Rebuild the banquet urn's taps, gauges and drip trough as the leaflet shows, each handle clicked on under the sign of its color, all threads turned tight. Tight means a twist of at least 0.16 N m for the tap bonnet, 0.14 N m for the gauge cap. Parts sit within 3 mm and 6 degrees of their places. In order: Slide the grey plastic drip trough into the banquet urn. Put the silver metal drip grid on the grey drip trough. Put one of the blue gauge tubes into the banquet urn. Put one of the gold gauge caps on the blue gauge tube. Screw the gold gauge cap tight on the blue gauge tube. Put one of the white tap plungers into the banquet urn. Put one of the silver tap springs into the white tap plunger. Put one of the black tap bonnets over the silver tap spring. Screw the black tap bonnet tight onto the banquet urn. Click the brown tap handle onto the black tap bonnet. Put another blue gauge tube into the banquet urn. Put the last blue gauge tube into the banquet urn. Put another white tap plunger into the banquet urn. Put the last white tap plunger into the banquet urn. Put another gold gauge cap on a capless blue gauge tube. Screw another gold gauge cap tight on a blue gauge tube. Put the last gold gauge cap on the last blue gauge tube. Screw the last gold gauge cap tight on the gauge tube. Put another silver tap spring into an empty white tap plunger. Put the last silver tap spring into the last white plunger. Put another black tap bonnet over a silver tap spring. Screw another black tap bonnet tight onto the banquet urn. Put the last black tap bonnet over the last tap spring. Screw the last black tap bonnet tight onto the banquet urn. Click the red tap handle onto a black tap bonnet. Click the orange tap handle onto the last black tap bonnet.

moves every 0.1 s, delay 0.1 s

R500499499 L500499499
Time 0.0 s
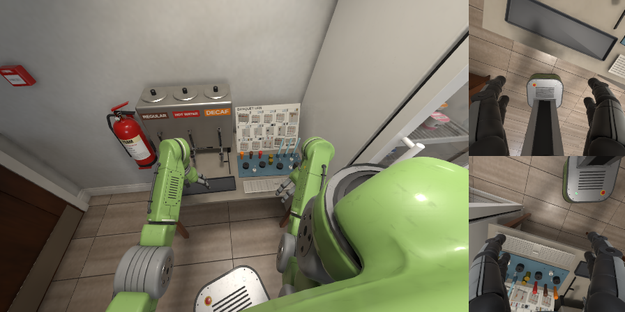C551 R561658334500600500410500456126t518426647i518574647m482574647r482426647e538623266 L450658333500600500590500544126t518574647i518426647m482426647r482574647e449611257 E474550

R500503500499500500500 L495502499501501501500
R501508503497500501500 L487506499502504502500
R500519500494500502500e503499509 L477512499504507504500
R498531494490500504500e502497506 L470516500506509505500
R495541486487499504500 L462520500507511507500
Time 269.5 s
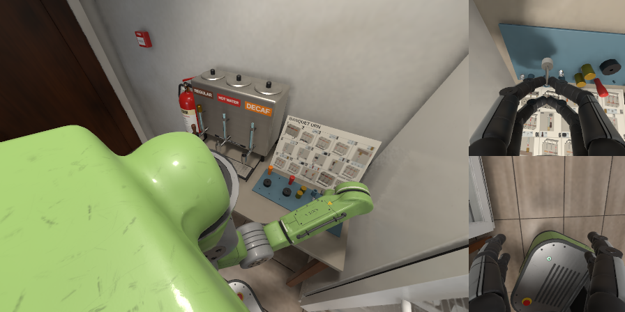C546 R570765203506599486449491415126t518426647i518574647m482574647r482426647e530639189 L594655335525586543414500550002t519508647i518491647m482494646r482506646e509626284 E558546

L471489522
L465486526
L461484529
L459484531
L458483531i501508497
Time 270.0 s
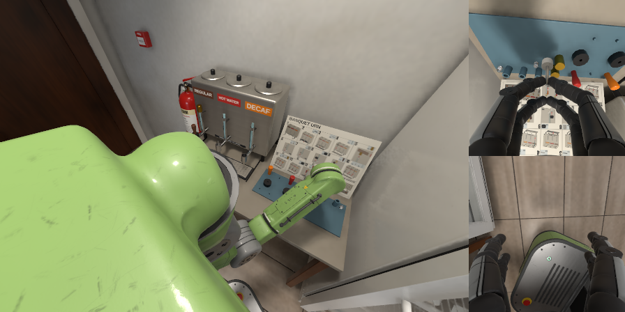C546 R570765203506599486449491415126t518426647i518574647m482574647r482426647e530639189 L577648348526586543414501551002t519508647i518491647m482494646r482506646e501626286 E558546

L458483531i501508497
L459483531i501508497
L459483531i501508497
L459483531500500500500i501508497
L458484531i502508497
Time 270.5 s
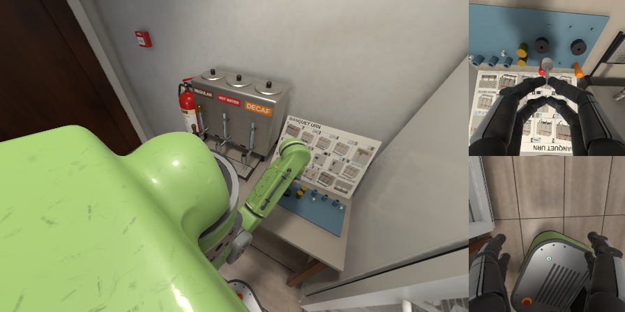C546 R570765203506599486449491415126t518426647i518574647m482574647r482426647e530639189 L556640364526587543414501551002t519508647i518491647m482494646r482506646e494624288 E558546

L458484532i502508497
L458485532i502508497
L459485531i502508497
L458486531i502508497
L458488531500499500500i502508497
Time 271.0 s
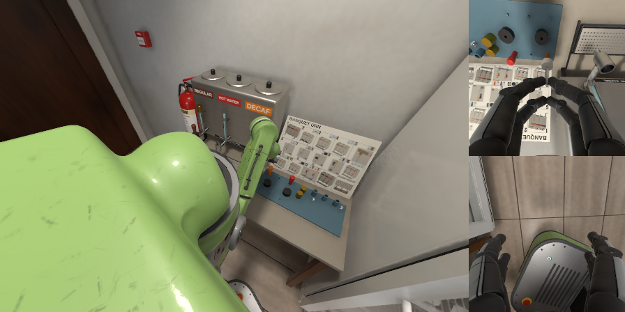C546 R570765203506599486449491415126t518426647i518574647m482574647r482426647e530639189 L532631382526587542414501551002t519508647i518491647m482494646r482506646e491620296 E558546

L460491530i502508497
L462493528i502508497
L467497524i502508497
L473499519501500501500i502508497
L482500513i502508497
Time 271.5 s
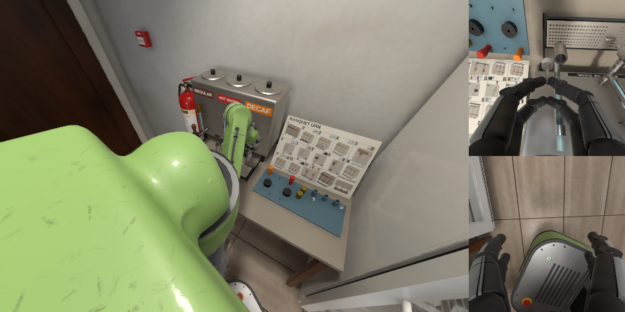C546 R570765203506599486449491415126t518426647i518574647m482574647r482426647e530639189 L513629396526587542414501551002t519508647i518491647m482494646r482506646e487616306 E558546

L488500508i502508497
L494500503i502508497
Li502508497
Li502508497
Li502508497
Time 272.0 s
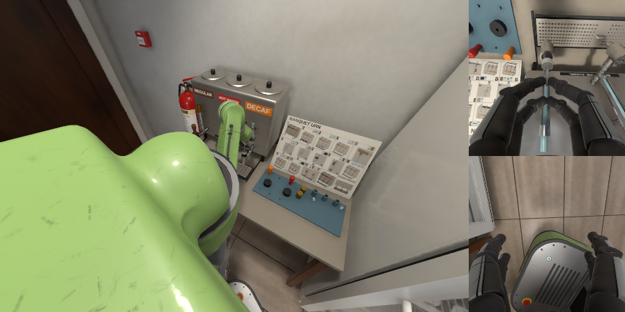C546 R570765203506599486449491415126t518426647i518574647m482574647r482426647e530639189 L510629398526587542414501551002t519508647i518491647m482494646r482506646e486616307 E558546

Li503508497
Li503508497
Li503508497
L500499498i503508497
Li503508497
Li503508497
L500498499i503508497
Li503508497
L500501499i503508497
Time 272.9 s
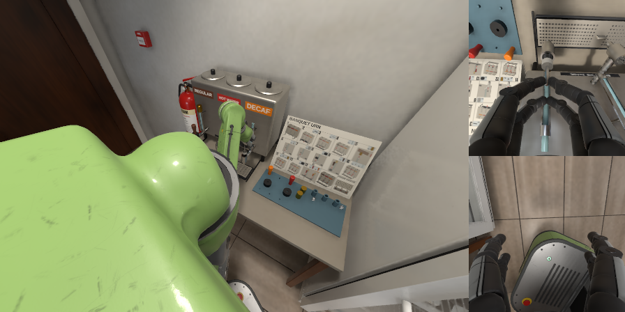C546 R570765203506599486449491415126t518426647i518574647m482574647r482426647e530639189 L510629398526587543414501551002t519508647i518491647m482494646r482506646e486616307 E558546

L500506499i503508497
L500508499i503508497
L500507499i503508497
L499507499i503508497
L499508499i503508497
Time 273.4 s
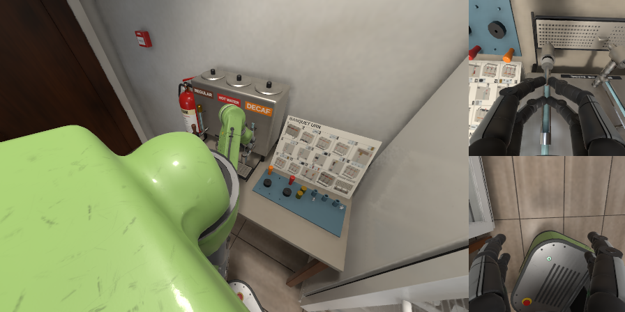C546 R570765203506599486449491415126t518426647i518574647m482574647r482426647e530639189 L511633398526587542414501551002t519508647i518491647m482494646r482506646e486618306 E558546

L500510499i503508497
L500513499i503508497
L500514498i504508497
L499511498i504508497
L499507499i504508497
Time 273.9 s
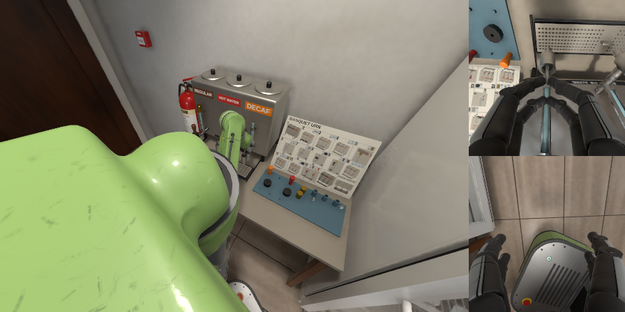C546 R570765203506599486449491415126t518426647i518574647m482574647r482426647e530639189 L510639398526587542414501551002t519508647i518491647m482494646r482506646e486621304 E558546

Li504508497
L500500499i504508497
Li504508497
Li504508497
Lt500497499i502504499m500503499r500498499
Lt500501500i500501500m500501500r500499500
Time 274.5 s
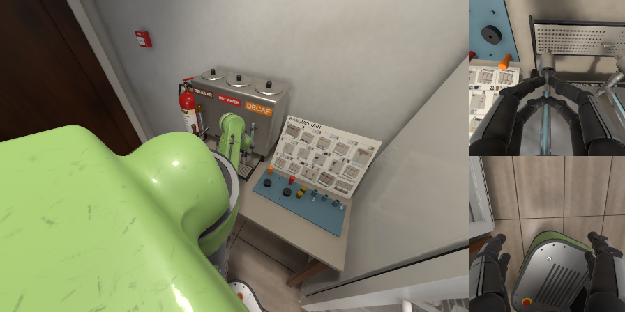C546 R570765203506599486449491415126t518426647i518574647m482574647r482426647e530639189 L510641398526587543414501551002t519508647i518491647m482494646r482506646e486622304 E558546

Li500499500m500499500r500501500
Lt500502500i500498500m500498500r500502500
Lt500502500i500497500m500497500r500502500
Lt500503500i500497500m500497500r500503500
Lt500506499i500495499m500493500r500507500
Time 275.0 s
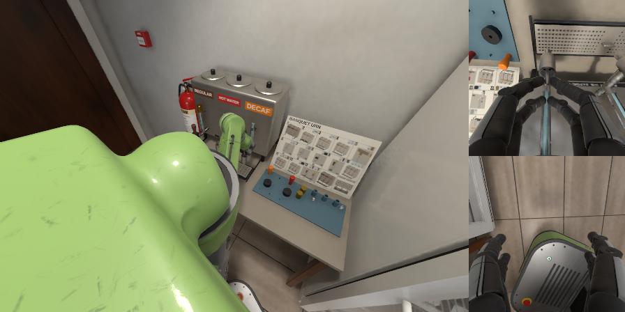C546 R570765203506599486449491415126t518426647i518574647m482574647r482426647e530639189 L510640398526587543414501551007t519511647i518488648m482491646r482509646e486622304 E558546

hold
Lt500503499m500495500
Li500499500
L500495499r500501500
L500486499m500499500
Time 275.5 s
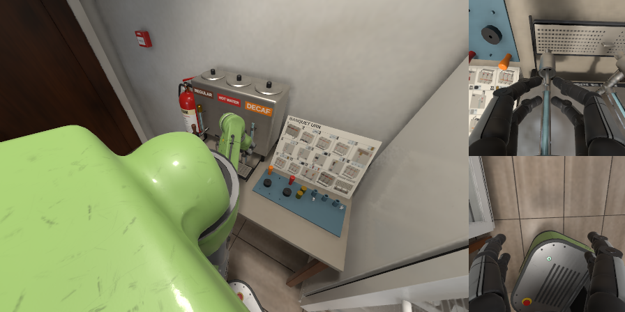C546 R570765203506599486449491415126t518426647i518574647m482574647r482426647e530639189 L510640398526587542414501551016t518516646i518484647m482485646r482515646e486622304 E558546

L504481497500501502500t500506500i500494500m500493500r500507500
L511480494500502506500t500507500i500493500m500492500r500508500
L522486488500504507500m500494500
L534495482499506506500
L541506478498507503500
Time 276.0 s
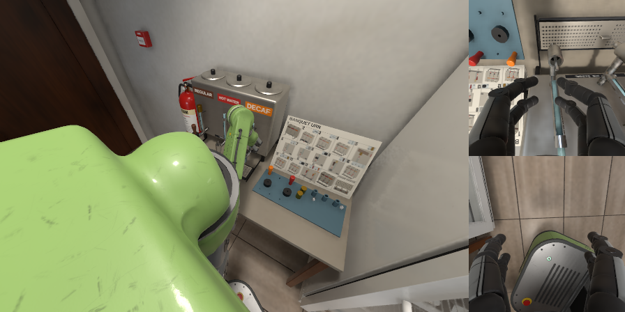C546 R570765203506599486449491415126t518426647i518574647m482574647r482426647e530639189 L517633395521588542416495554029t518523646i518478647m482478646r482523646e488618305 E558546

L543512476497506500500
L542516476497506497500
L542518477497506497500
L542520477498506498500
L541520477498505499500
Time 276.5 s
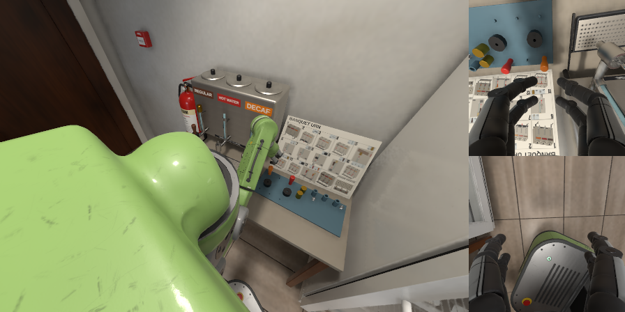C546 R570765203506599486449491415126t518426647i518574647m482574647r482426647e530639189 L540640383526590535423498563030t518523646i518477647m482477646r482523646e493620300 E558546

L541521477498505500500
L541521477498505501500
L541521478498506501500
L541522478498506501500
L540522479498505501500
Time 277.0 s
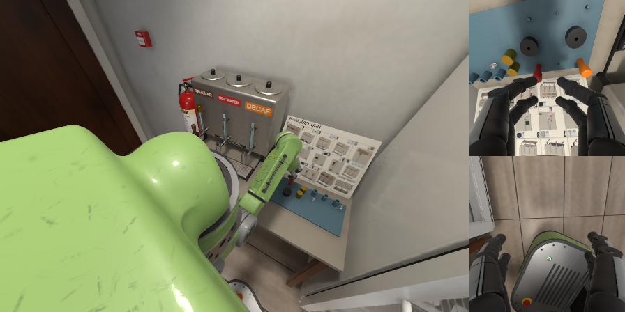C546 R570765203506599486449491415126t518426647i518574647m482574647r482426647e530639189 L562652372527592529429499570030t518523646i518477647m482477646r482523646e499622298 E558546

L537521481499505501500
L532518484499505500500
L526515487499505499500
L520511490
L513508493499502499500
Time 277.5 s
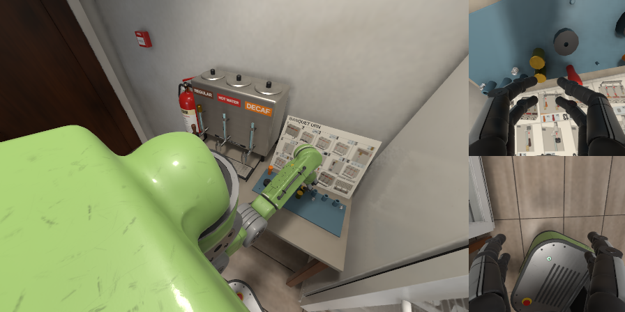C546 R570765203506599486449491415126t518426647i518574647m482574647r482426647e530639189 L579662364528593525435499576030t518523646i518477647m482477646r482523646e506624298 E558546

L507504496
L503502498500501499500
hold
L499499500
hold
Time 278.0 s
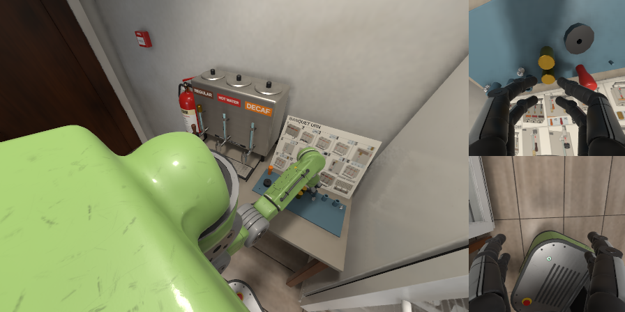C546 R570765203506599486449491415126t518426647i518574647m482574647r482426647e530639189 L582664362529593524436500577030t518523646i518477647m482477646r482523646e507624298 E558546

hold
hold
L499499500
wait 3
L499507500i500502500m500501500r500499500
L499515500t500496499i500507498m500507498r500494498
L499520499t500499500i500502500m500502500r500498500
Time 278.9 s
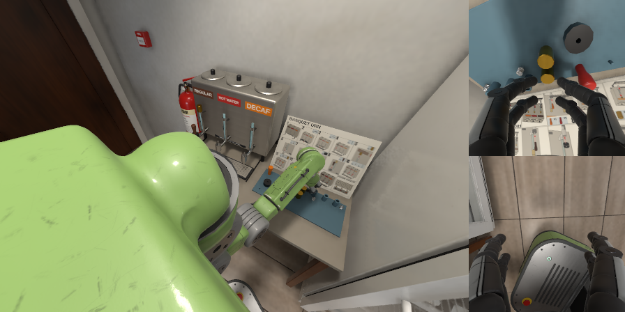C546 R570765203506599486449491415126t518426647i518574647m482574647r482426647e530639189 L582666363529593524436500577029t518523646i518478647m482478646r482523646e507625298 E558546

L499520499t500499500i500503500m500502500r500498500
L499516499t500496499i500507498m500506498r500494498
L499511499t500500501i500501500m500501500r500499500
Lt500500501i500497501m500497501r500502501
hold
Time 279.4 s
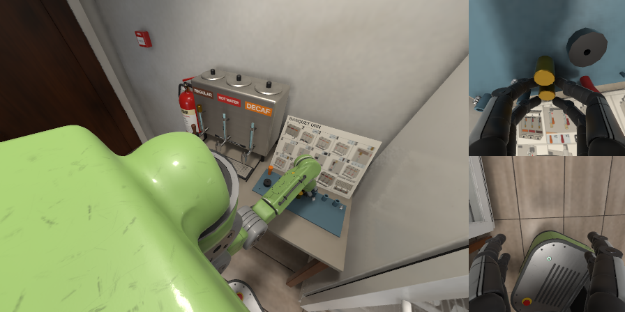C546 R570765203506599486449491415126t518426647i518574647m482574647r482426647e530639189 L582674363529593524436500577019t518519646i518484645m482484645r482517645e506627297 E558546

hold
Lt500495500i500505500m500504500r500496500
hold
Lt500494500m500505500r500495500
Lt500495500i500505500m500505500r500496500
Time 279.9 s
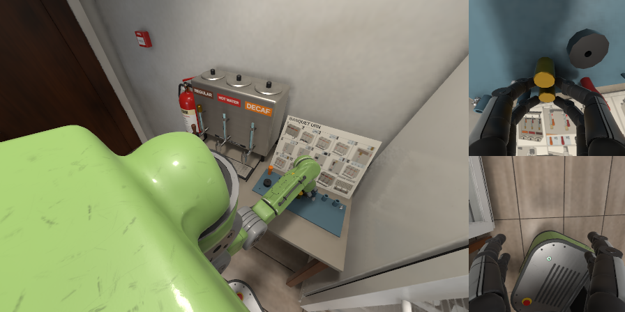C546 R570765203506599486449491415126t518426647i518574647m482574647r482426647e530639189 L582674363529593524436500577018t518517647i518483647m482482646r482518646e506627297 E558546

Lt500495500i500505500m500505500r500496500
Lt500495500i500505500m500505500r500495500
Lt500494500i500505500m500505500
Lt500500499i500501500m500505500r500495500
Lt500501499m500506500r500501500
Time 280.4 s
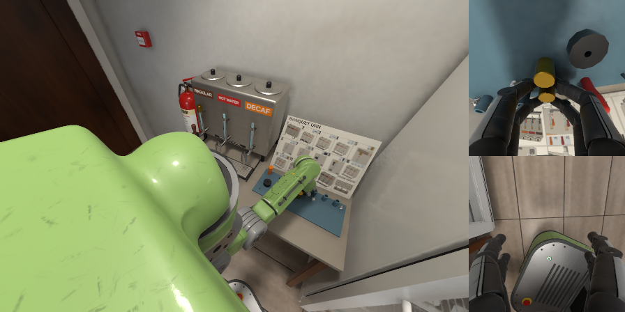C546 R570765203506599486449491415126t518426647i518574647m482574647r482426647e530639189 L582674363529593524436500577005t519510647i518489647m482488647r482512647e506627297 E558546

Lt500497499i500503499m500502499r500498499
Lt500493498i500508497m500507497r500494497
Lt500489496i500513494m500511494r500488495
Li500514494r500488495
Lt499494497i500510496m500508496r500492497
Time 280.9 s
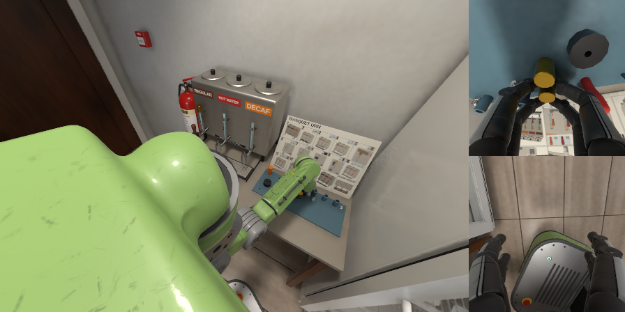C546 R570765203506599486449491415126t518426647i518574647m482574647r482426647e530639189 L582674363529593524436500577001t519508646i518491646m482492646r482510646e506627297 E558546

L499496500
L499491500t499494498r500492497
L500484500m500508497
L500480499i500510496
L500480499i500511495m500509496r500491497
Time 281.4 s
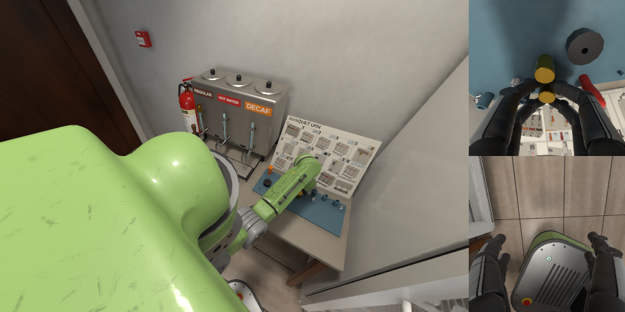C546 R570765203506599486449491415126t518426647i518574647m482574647r482426647e530639189 L582671363529593524436500577000t519507646i518492646m482493646r482509645e506626297 E558546

L499483499t500493496i500512494m500511495r500490496
L499489500t500492496i500513494r500489495
L499495500
L500498500t499493497
Lr500490496
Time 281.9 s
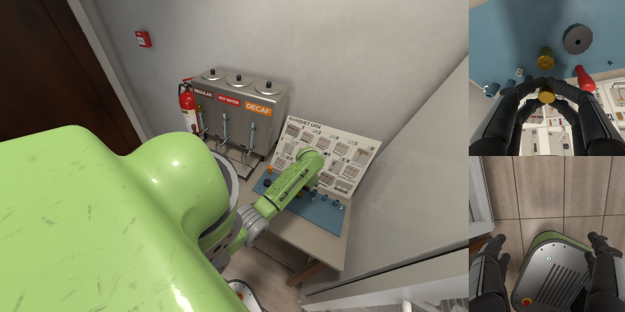C546 R570765203506599486449491415126t518426647i518574647m482574647r482426647e530639189 L582665363529593524436500577000t519506645i518492646m482493645r482508645e507624298 E558546

hold
L495496500
L489491502
L480484506500499500500
L472479509500498500500
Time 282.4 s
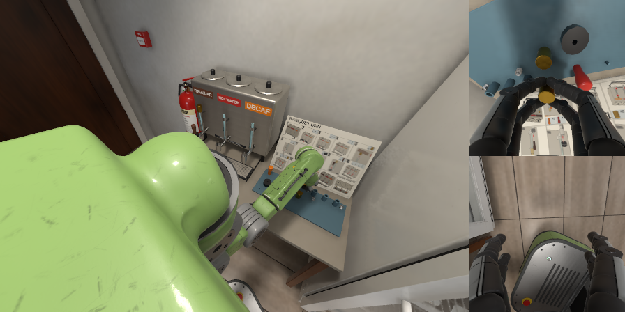C546 R570765203506599486449491415126t518426647i518574647m482574647r482426647e530639189 L580663363529593524436500577000t519506646i518492646m482493645r482508645e506624298 E558546

L465475512499497500500
L460473516499496501500
L456473519500495501500
L455474521500495501500
L454475522501495500500
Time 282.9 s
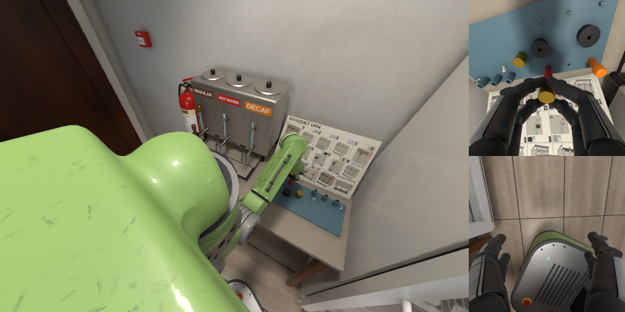C546 R570765203506599486449491415126t518426647i518574647m482574647r482426647e530639189 L562651370528593525432501573000t519506646i518492646m482493645r482508645e500621298 E558546

L454475523501495500500
L454476523501495500500
L455476523501495501500
L455476523501496501500
L455476522501496500500
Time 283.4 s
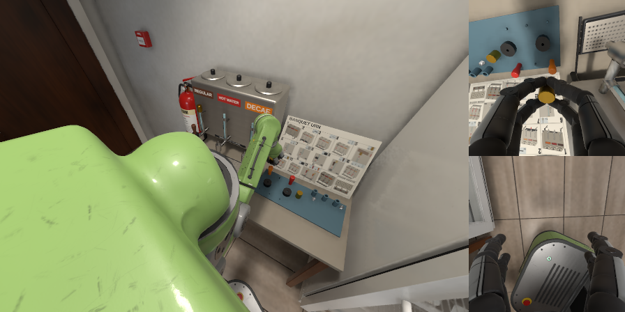C546 R570765203506599486449491415126t518426647i518574647m482574647r482426647e530639189 L538638382526592529426500567000t519506646i518492646m482493645r482508645e494616302 E558546

L455475523501495500500
L455475524501495500500
L457474525500495500500
L459474527499495501500
L462472529499496501500e490478531
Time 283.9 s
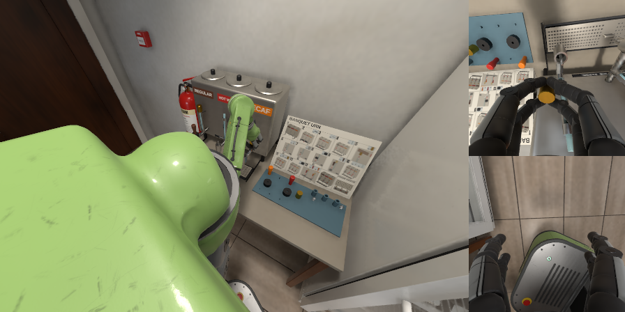C546 R570765203506599486449491415126t518426647i518574647m482574647r482426647e530639189 L515626395524592531421500561000t519506646i518492646m482493645r482508645e488608311 E558546

L465470531498496501500e490475535
L468468534497496501500
L471466536496496501500
L474469535495496501500
L475471535495496502500
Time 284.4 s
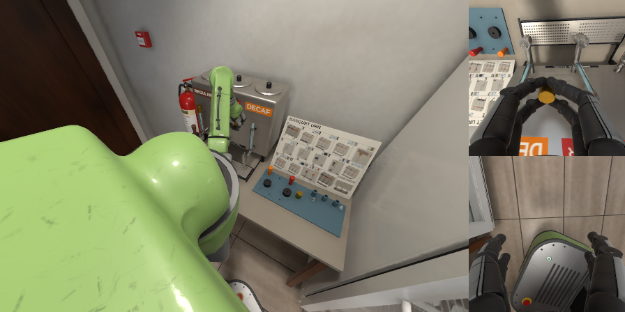C546 R570765203506599486449491415126t518426647i518574647m482574647r482426647e530639189 L497612412521594527417503555000t519506646i518492646m482493645r482508645e483592329 E558546

L475478532495496502500
L477485528495497502500
L483493521496498502500
L488497515
L493500508500499501500
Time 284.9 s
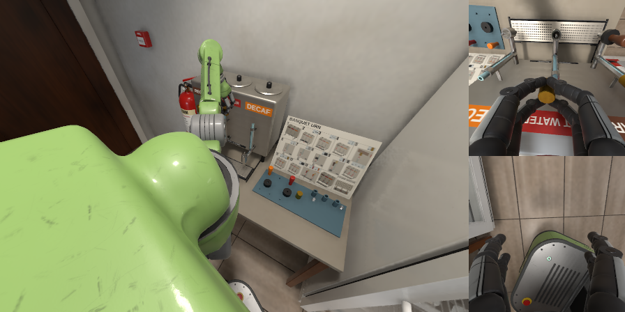C546 R570765203506599486449491415126t518426647i518574647m482574647r482426647e531639188 L484602428517597516414507550000t519506646i518492646m482493645r482508645e477571347 E558546

hold
L500499499501500500500
hold
hold
hold
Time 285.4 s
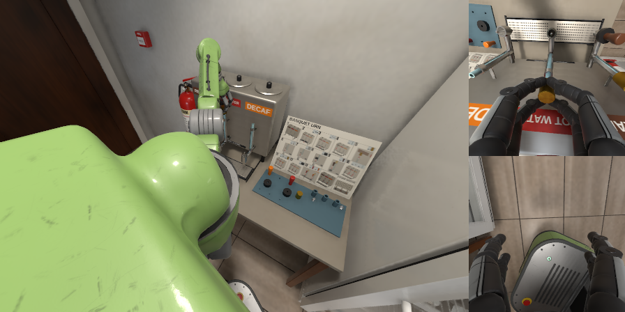C546 R570765203506599486449491415126t518426647i518574647m482574647r482426647e530639189 L483602430517597517414506550000t519506646i518492646m482493645r482508645e477570348 E558546

hold
hold
L501498497
hold
L500499498
hold
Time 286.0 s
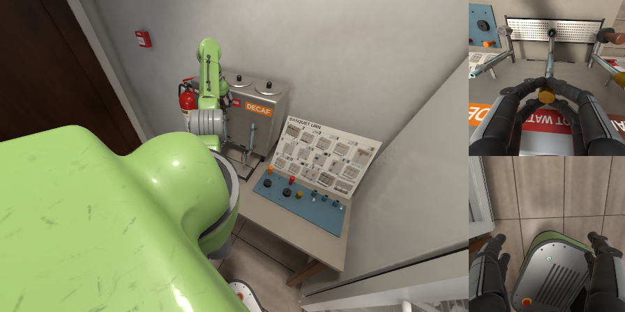C546 R570765203506599486449491415126t518426647i518574647m482574647r482426647e530639189 L483602430517597517414506550000t519506646i518492646m482493645r482508645e477571348 E558546

hold
L499504498
L499509498
L500512498
L500511498
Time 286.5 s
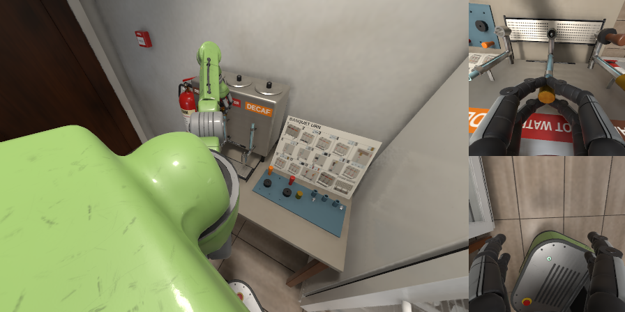C546 R570765203506599486449491415126t518426647i518574647m482574647r482426647e530639189 L483605430517597517414506550000t519506646i518492646m482493645r482508645e477573348 E558546

L500509498
L500506498
L500505498
L500505498
L499504498
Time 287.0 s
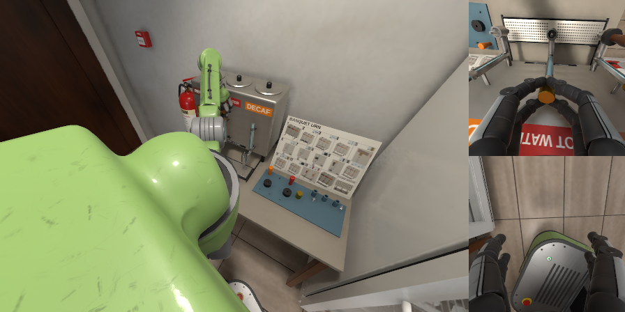C546 R570765203506599486449491415126t518426647i518574647m482574647r482426647e530639189 L483610430517597517414506550000t519506646i518493646m482493645r482508645e477577347 E558546

L499506499
hold
hold
L499501497512502497500t499491496i500514493m500513494r500487494
Re500499500 L499501495524504494500t499489494i500517491m500517491r500484492e492559471
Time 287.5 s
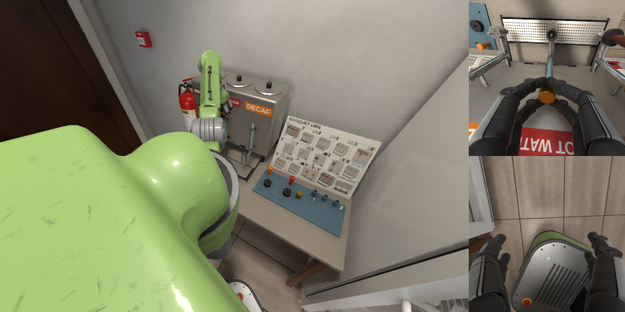C546 R570765203506599486449491415126t518426647i518574647m482574647r482426647e530639189 L483611430517597518414506551000t519506646i518493646m482493645r482508645e477578347 E558546

L499501495525519499500i500519491r500483492
L499501498519536510500r500481490
L499500500516547518500i500518493
L500500500515549519500
L500500501516550519500
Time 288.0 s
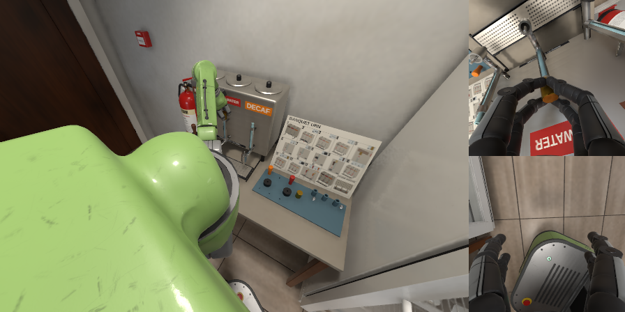C546 R570764203506599486449491415126t518426647i518574647m482574647r482426647e530638189 L483610429522590537453477585000t520505645i518492644m482496645r482513648e475594341 E558546

L500500501516549519500
L500500501514545517500t499495497i500513495m500508495r500483491
L500499501512539515500t499506500i500501499m500495500r500495496
L501499501509529511500t499514502i500490501m500484504r500507500
L501499500506519507500t499516503i500488502m500482505r500510501
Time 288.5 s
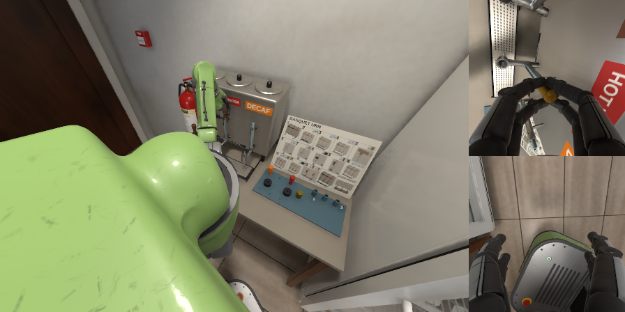C546 R570764203506599486449491415126t518426647i518574647m482574647r482426647e531638189 L483611430523590538538456581001t519508644i518491645m482494643r482511645e475598342 E558546

L501499499500495497500t499515503i500487502m500482504r500511502
L500499498493468486500t500507501i500494501m500492501r500506501
L499498497488453480500t500501500m500498500r500502500
L499498498486449478500
L499499499486448477500i500501500
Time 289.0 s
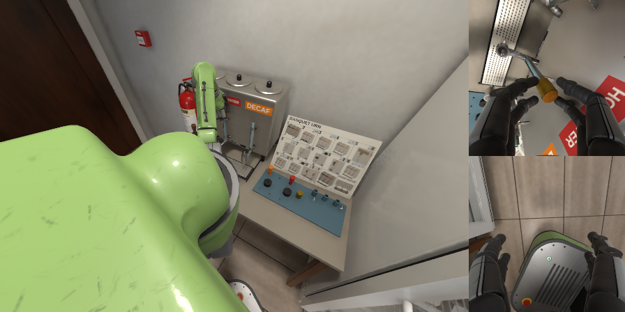C546 R570764203506599486449491415126t518426647i518574647m482574647r482426647e531638189 L483611430523589539484464592026t518521647i518479647m482479647r482520647e475596341 E558546

L500499499487448477500t500499500m500501500
L500499498487448477500
L500499498486449478500
L500498499486449478500
L500498499487449477500e500494497
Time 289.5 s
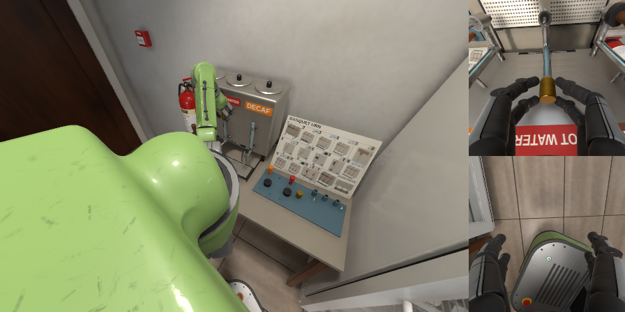C546 R570764203506599486449491415126t518426647i518574647m482574647r482426647e531638189 L483611430523589539413501549024t518520647i518480647m482480647r482520647e475593338 E558546

L500499498487448477500
L499499498486449477500
L499499498486449477500
L499498499486448477500
L500499499486449478500
